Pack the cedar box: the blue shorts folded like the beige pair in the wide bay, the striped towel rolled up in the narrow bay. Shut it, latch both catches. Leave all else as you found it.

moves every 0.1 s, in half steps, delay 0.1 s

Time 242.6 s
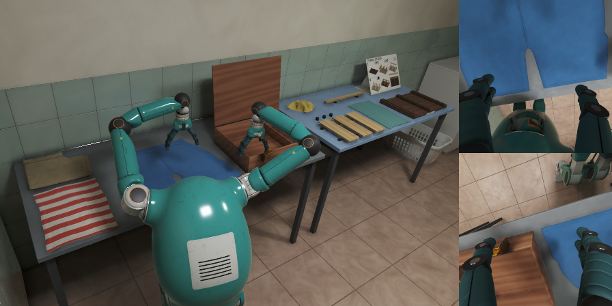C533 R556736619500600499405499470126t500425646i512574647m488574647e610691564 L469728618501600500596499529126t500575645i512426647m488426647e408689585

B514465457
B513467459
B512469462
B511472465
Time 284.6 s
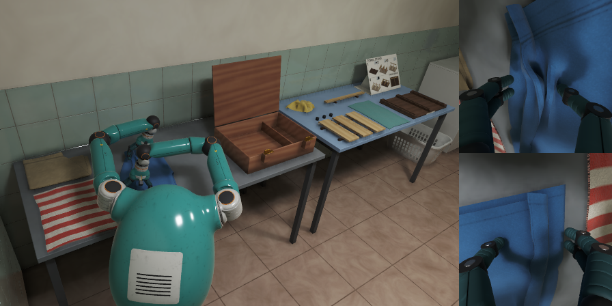C533 R411775569477597492408476470092t500442646i512551647m488552647e497715590 L398774642464593492590537521069t500544645i512457647m488457646e369719592

R503500490498498504500t500507500i500495500m500496500 L492500501e498492498
R501500492498498504500t500508500i500495500m500496500 L492500503e498490496
R501500492498498504500t500509500m500496500 L492500501e498488496
R501500490t500499500i500498500m500498500 L490498501e498486496
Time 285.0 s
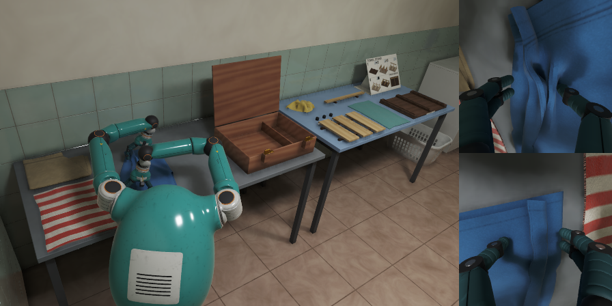C533 R412775567474596491409473469077t500451646i512544647m488546647e499716591 L397774642464593492590537521069t500544645i512457647m488457646e369716591

R501500490498500504500t500508499i500491499m500491499 L490500501e498492498
R499502490498498504500t500503500i500499500m500499500 L490502501e498494498
R499500492498498504500t500504499 L492500501e496494496
R499500492498498504500t500501500 L492498501e494500496
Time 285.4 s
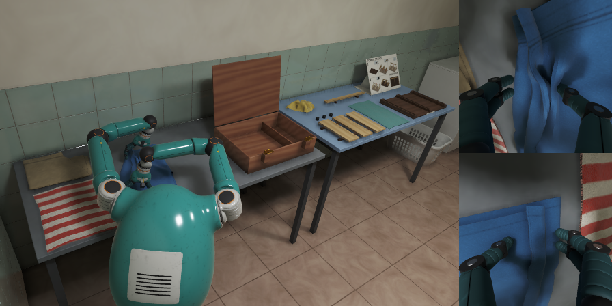C533 R412775565472595490410470468069t500455646i512541647m488542647e500716591 L395773643464593492590537521069t500544645i512457647m488457646e368714590

R499500492498500504500i500502500m500501500 L490500501
R497500492498500504500 L490500501
R497500492498498504500 L490500499
R498500494500498504500 L492500499
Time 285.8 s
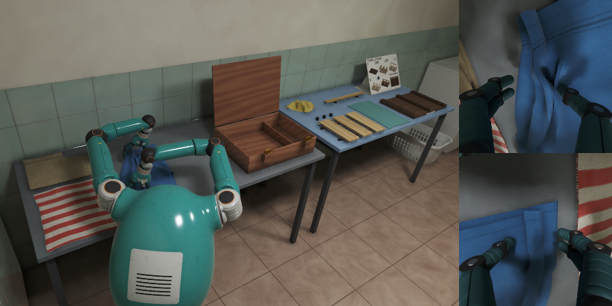C533 R411775563469594488411467468070t500456646i512543647m488543647e501718592 L392773643464593492590537521069t500544645i512457647m488457646e366715589

R496500494500498504500 L490500499
R496500494498498504500 L490500499
R496500494 L490500499
R496500496498500502500 L490500499
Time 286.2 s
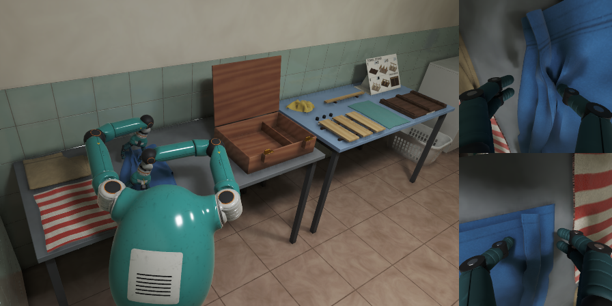C533 R410775562466593487413464467070t500456646i512543647m488543647e501718592 L390773642464593492590537521069t500544645i512457647m488457646e365715589

R494500496498500504500 L490500499
R494500494 L490500499
R494500494 L490500499
R492500495 L490500499
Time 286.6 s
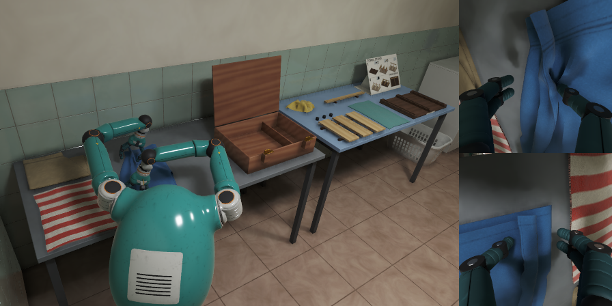C533 R409775561465593487413462467070t500456646i512543647m488543647e500719592 L388773642464593492590537521070t500544645i512457647m488457646e363715588

R490500495 L490502497
R490500495 L488502497
R490500495 L488500497
R490500495 L488500497
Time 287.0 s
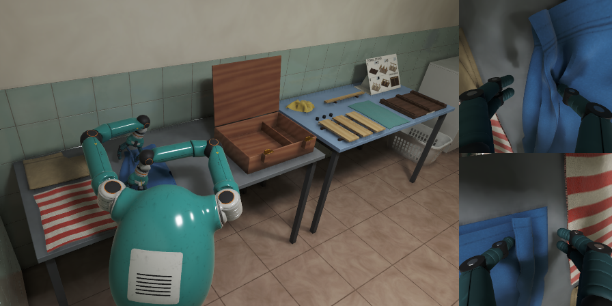C533 R407775560465593487413462467070t500456646i512543647m488543647e498719591 L386773641464593492590537521070t500544645i512457647m488457646e361715587

R489500493 L488500497
R487500493 L486500497
R485500493 L486500497
R485500493 L488500497
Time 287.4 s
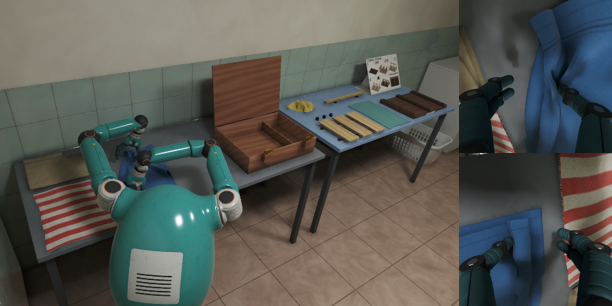C533 R404775558465593487413462467070t500456646i512543647m488543647e495719590 L383773641464593492590537521070t500544645i512457647m488457646e359715585

R487500493 L488500495
R485500493 L486500495
R485500493 L486500495
R483500491 L486502495
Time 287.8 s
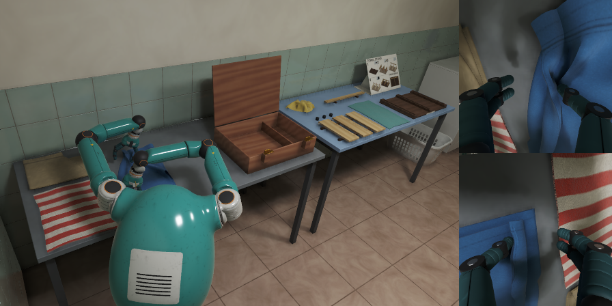C533 R401775556465593487413462467070t500456646i512543647m488543647e492719589 L380773640464593492590537521070t500544645i512457647m488457646e357715584

R483500491 L486502495
R483500493 L488500495
R483500493 L488500495
R483500491 L486500495
